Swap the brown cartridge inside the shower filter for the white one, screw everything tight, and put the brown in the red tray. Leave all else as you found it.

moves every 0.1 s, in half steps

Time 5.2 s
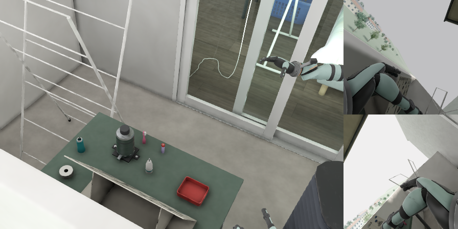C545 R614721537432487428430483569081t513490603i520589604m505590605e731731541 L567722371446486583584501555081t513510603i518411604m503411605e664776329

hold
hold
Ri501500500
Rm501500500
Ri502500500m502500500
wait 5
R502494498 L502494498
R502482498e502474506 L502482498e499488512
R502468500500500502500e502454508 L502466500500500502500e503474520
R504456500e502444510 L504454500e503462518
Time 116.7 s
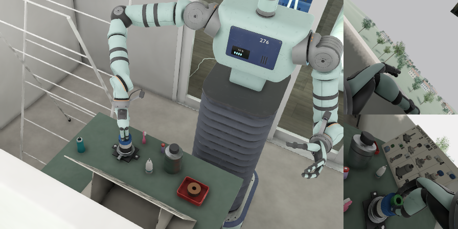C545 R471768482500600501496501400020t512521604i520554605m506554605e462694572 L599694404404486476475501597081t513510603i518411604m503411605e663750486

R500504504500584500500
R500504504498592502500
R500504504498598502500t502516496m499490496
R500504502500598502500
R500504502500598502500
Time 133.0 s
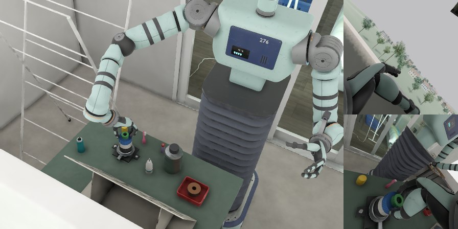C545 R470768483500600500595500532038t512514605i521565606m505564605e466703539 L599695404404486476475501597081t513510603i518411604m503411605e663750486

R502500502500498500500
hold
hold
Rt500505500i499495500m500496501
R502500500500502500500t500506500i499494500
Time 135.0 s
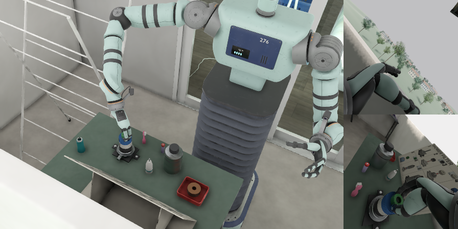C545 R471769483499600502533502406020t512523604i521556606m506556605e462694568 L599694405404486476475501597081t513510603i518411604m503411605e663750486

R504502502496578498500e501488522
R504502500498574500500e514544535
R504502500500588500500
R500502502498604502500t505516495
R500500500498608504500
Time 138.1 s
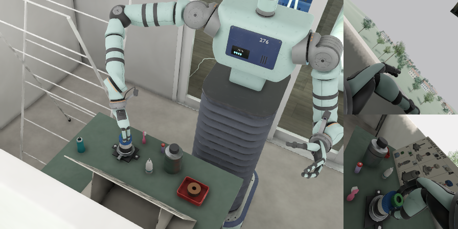C545 R470769483498600501534501406037t513514605i520565606m505564605e462693569 L599694404404486476475501597081t513510603i518411604m503411605e663750486

R504500500500400496500
R504500500500394496500
R502500498500394498500
R502500498502394500500
R504500500502396500500
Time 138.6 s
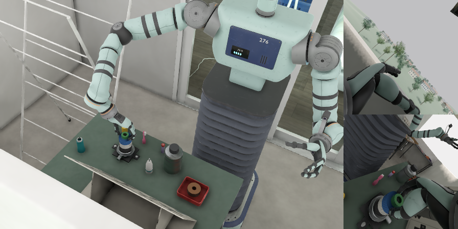C545 R470769483499600499597500477038t513514605i520564606m505565606e464702552 L599694404404486475475501597081t513510603i518411604m503411605e663750486

R502500500502404500500m500500499
R502500500504422500500
R502500500504456502500
R502500502502486502500
hold
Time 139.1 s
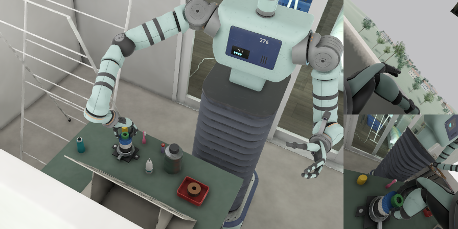C545 R471769483500600500595500533038t513514605i520564606m505565605e467704538 L599695404404486476475501597081t513510603i518411604m503411605e663750486

hold
Rt500504500i500495500m500498501
Rt500505500i500494500m500496501
Rt500505500i500494500
R500500502500502500500t500505500i500493500m500494500
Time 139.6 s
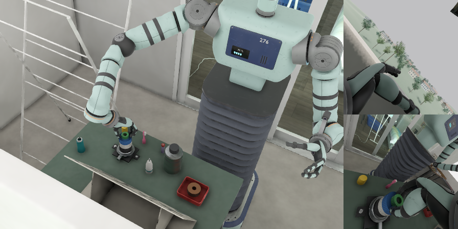C545 R471769483500600500595500533030t513518605i520559606m505562606e467704538 L599695404404486476475501597081t513510603i518411604m503411605e663750486

Rt500504500i500493500m500494500
R500500500500504500500t500504500i500498500m500494500
R500500500500508500500t500505500i500499499
R500500500500514500500t500505498i499493498m500497498
R500500502498534500500t501511497i499490497m500494497
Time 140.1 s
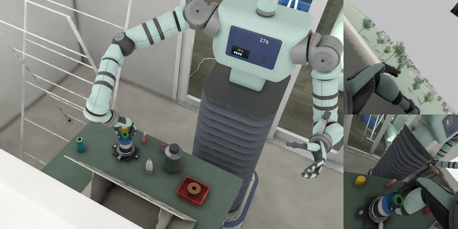C545 R471769483500600500597500526023t513522605i520557606m505557606e466704540 L599694404404486476475501597081t513510603i518411604m503411605e663750486

R502500502498558500500
R500500502500582500500t501512497i498490498m500494498e485488565
R500500500500600500500t502514496m500494498
R500500500498606500500t502516495i498489497m499493497
R498500502498606500500
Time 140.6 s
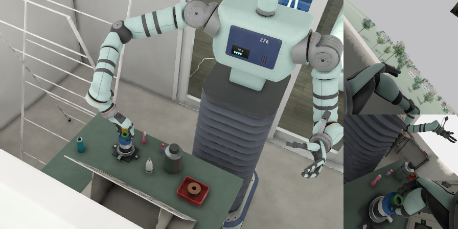C545 R471769483499600501586501449021t513522604i521555606m505556605e463701558 L599694405404486476475501597081t513510603i518411604m503411605e663750486

R498502502498608502500
R498502502498606502500
R498502502498592500500
R500502500498578498500
R504502500498576498500e513540533
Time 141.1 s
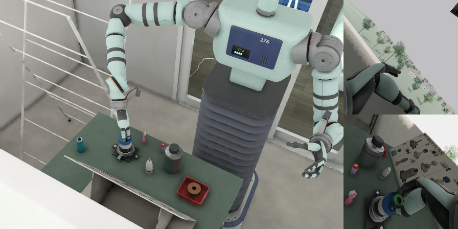C545 R471769483500600501512501401020t512523604i521554606m505556605e462692570 L599694404404486476475501597081t513510603i518411604m503411605e663750486

R502502502500590500500
R498500502500604502500e529590515
R498500500498608504500t505515496
R498500500498608504500
R500500500500608502500
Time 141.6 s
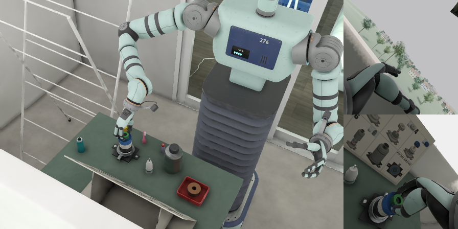C545 R471769483501600499426500433020t514522604i521554606m505555604e470715571 L599694404404486476475501597081t513510603i518411604m503411605e663750486

R500500500502604502500t502516495m501495499
R500500500502594502500
R502498500502576502500e561568437
R502500500502542502500
R502500500502514502500
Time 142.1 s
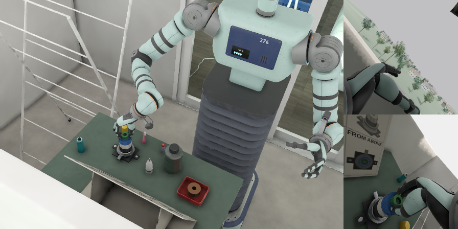C545 R471769483500600499400500502020t513521604i521554606m506555605e483734556 L599694404404486476475501597081t513510603i518411604m503411605e663750486

hold
Rt501515496i498492497m500497498
Rt501509498i498495498m500498499
R500498500500498500500t500502500i499498500m500499500
R500498500500496500500t500499500i501500500m500500501
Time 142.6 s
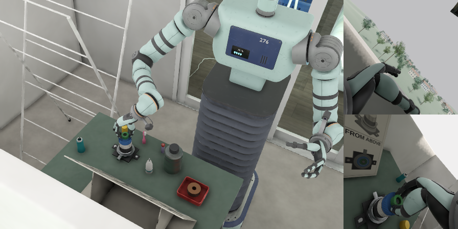C545 R471769483500600500400500503022t513520605i521555606m506556605e484735556 L599694404404486476475501597081t513510603i518411604m503411605e663750486

R500500502500490500500t500499500i501501500m500501500
R502500502500478500500t501499500i500502500m500502500
R502500500500456500500t500498500i500503500m500503500
R500502500500434500500t500494500i499508500m500506500
R500502502500414498500i499508500m500507500
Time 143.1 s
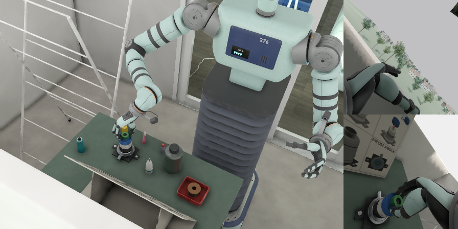C545 R471769482499600500407499462032t513516605i521560606m506560606e476726563 L599695404404486476475501597081t513510603i518411604m503411605e663750486

R500500504500400498500t500497500m500505500
R500500504500394498500
R502500502500394498500m500501500e462406536
R502500502500396498500
R500500502500400498500
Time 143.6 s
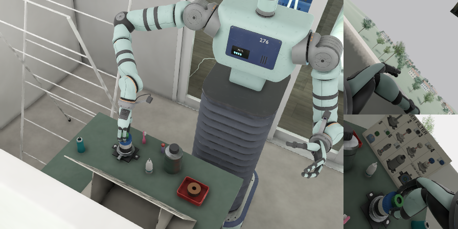C545 R471769483499600502482501402037t513514605i520565606m505564605e465702574 L599694405404486476475501597081t513510603i518411604m503411605e663750486

R498500500500410496500
R496500500498420498500i500499499
R496500500498422498500
R498500500500412498500
R502500500500398498500m500501500
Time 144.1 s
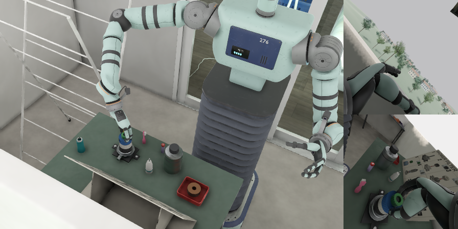C545 R470769483498600500560501420037t513514605i520564605m505564605e462695567 L599694405404486476475501597081t513510603i518411604m503411605e663750486

R504500498500394496500
R504500498502394498500
R502500498502394500500
R502500500502396500500
R502498500502406500500
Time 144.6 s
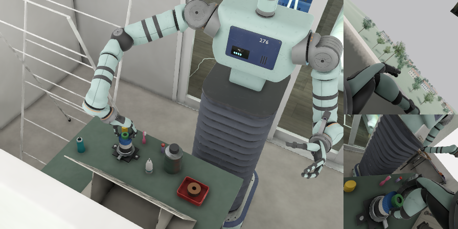C545 R470769483500600499600500507037t513514605i520564605m505564605e465703547 L599695404404486475475501597081t513510603i518411604m503411605e663750486

R502498500502426500500
R502500500502458500500
hold
hold
Rt500501500m500499500
Rt500505500i500496500m500495500
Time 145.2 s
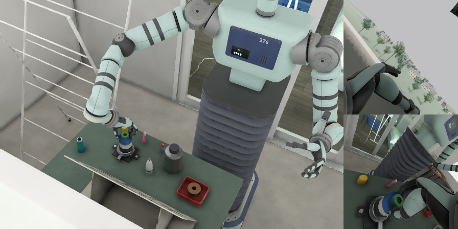C545 R470769483500600500594500533037t513514605i520564605m505564605e467704538 L599694404404486476475501597081t513510603i518411604m503411605e663750486

R504500502500502500500
Rt500505500i500496500m500495500
R502500502500502500500t500505500i500496500m500495500
R500500500500504500500m500495500
R500500500500508500500t499502500i500496500m500495500
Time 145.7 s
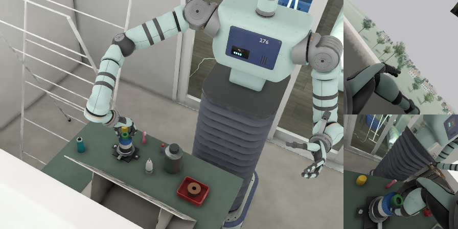C545 R471769483500600500595500531024t513521605i520558605m505557605e466704539 L599694404404486476475501597081t513510603i518411604m503411605e663750486

R502500502500514500500t499499500m500500499
R502500502500534500500t500506499i499499500m500497499
R500500502500558500500t502517495i499495499m500493497e488492543
R500500502498580500500t503527490i498491497m499488495
R500502502498594500500t504527490i499489497m499487495
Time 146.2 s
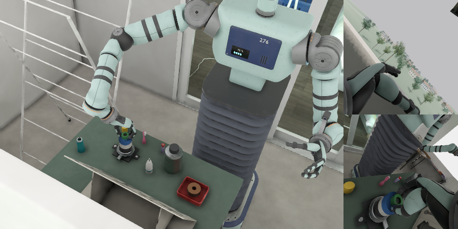C545 R471769483499600500599501488021t512523604i520556605m505556605e464703549 L599694404404486476475501597081t513510603i518411604m503411605e663750486

R502500502498600500500i498488496m499487495
R502500502500602500500
R502500502500604500500e491458566
R500500502498602502500
R500500502498590500500
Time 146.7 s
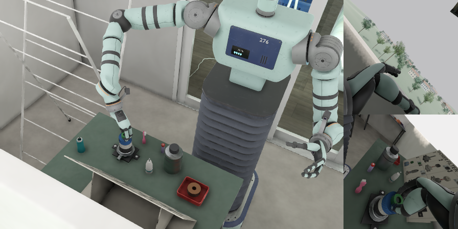C545 R471769483499600501545502411020t514524604i520556605m504555605e462694567 L599694405404486476475501597081t513510603i518411604m503411605e663750486

R502500502498576498500e501486522
R506502500498576500500e511530531
R506502500498586500500e522572535
R502500500498598500500
R500500500498604502500
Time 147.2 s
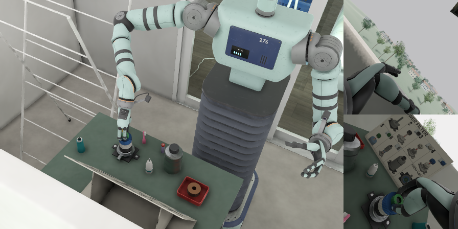C545 R471769483501600501466501406020t512524604i520556605m504556605e465704574 L598694405404486476475501597081t513510603i518411604m503411605e663750486

R500500500498600504500
R500500500500584502500
R500498500500568502500
R498498500500556502500
R498500500502544502500
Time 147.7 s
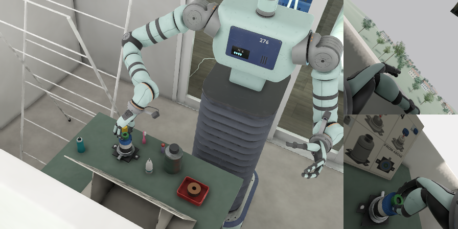C545 R471769483500600499411500454019t509524604i520555605m505556605e473722567 L599695404404486476475501597081t513510603i518411604m503411605e663750486

R498498502502534502500
R498498502500526502500
Rt510526490
hold
R498498504502502500500
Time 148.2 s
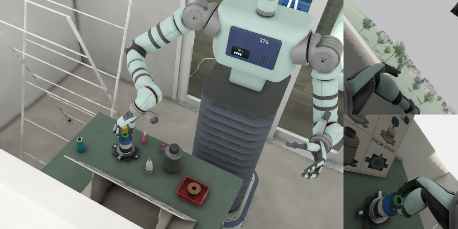C545 R471769483499600499404499471019t508524604i520555605m505556605e477727563 L599695404404486476475501597081t513510603i518411604m503411605e663750486

hold
R500500500
Rt507518495i499492498m500492497
Rt501504499i500498500m500499500
R500498498t500499500i500501500m500501500
R500496500t500499500i500501500m500502500
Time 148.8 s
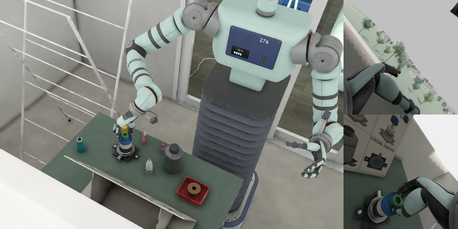C545 R471769483499600500404500472022t509522604i521556605m505556605e477727562 L599694405404486476475501597081t513510603i518411604m503411605e663750486

R502488500500498500500t500499500i500502500m500503500
R502468500500492500500t500499500i500503500m500503500
R502454500500484500500t501493499i500507500m500507500
R502454500500474500500t503488500i500513500m500511500e473460515
R506460500500466500500t503484500i500517500m501516500
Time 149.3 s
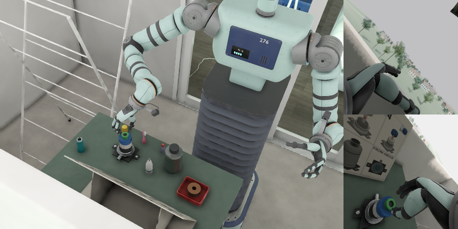C545 R471760483499600500408499460036t510515604i521564605m505563605e473722564 L599694404404486476475501597081t513510603i518411604m503411605e663750486

R514468499500464500500t503483500i500519500m501518500
R524478493500464500500t501482500i499517500m501518500
R533490489500464498500t501484499i499512499m500515500
R541498486500466498500i500507499
R543502486500466500500
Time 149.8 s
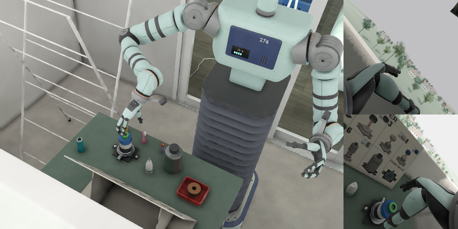C545 R478755480499600500427500432081t512491604i520587605m505588606e470716566 L599694404404486476475501597081t513510603i518411604m503411605e663750486

R545502486500464500500
R545502486500464498500
R545502486500466498500m500501500
R545502486500466500500
R545502486500464500500
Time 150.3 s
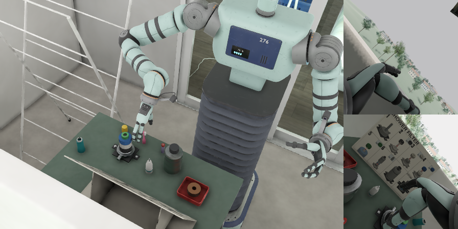C545 R491755476499600500454500411081t513490603i520588605m505590606e470717564 L599694404404486476475501597081t513510603i518411604m503411605e663750486

R545502486498464498500
R545502486498464498500
R543500486500464500500
R543502486500466500500
R545502486500466498500
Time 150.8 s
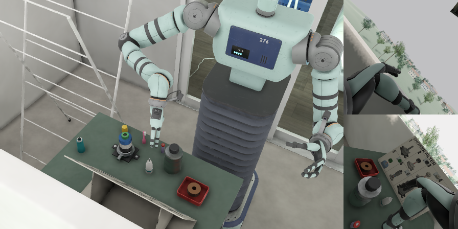C545 R503755472499600500487500401081t513490603i520588605m505590606e470717560 L599694404404486476475501597081t513510603i518411604m503411605e663750486

R545502486500464498500
R543502486500464500500
R543502486500464500500
R545502486500466498500
R541506488500466498500
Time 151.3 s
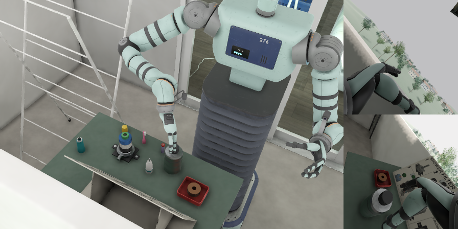C545 R515756467499600500521500402081t513490603i520588605m505590606e470717552 L599694404404486476475501597081t513510603i518411604m503411605e663750486

R526518493500466500500
R514524497500470500500
R506516500
R502504500500496498500
hold
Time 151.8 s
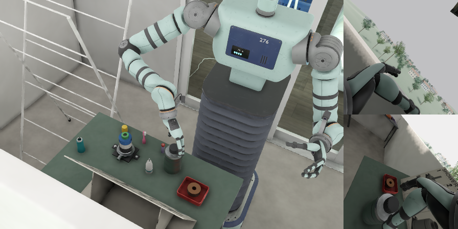C545 R519760466500600500541500409081t513490603i520588605m505590606e471718549 L599694404404486476475501597081t513510603i518411604m503411605e663750486

hold
R498518502t500508501i500496501m500496500
R496536502t500509501i500495501m500495500
R496544500t500508501i500495501
R498546500500498502500t500506500i500499499m500496500
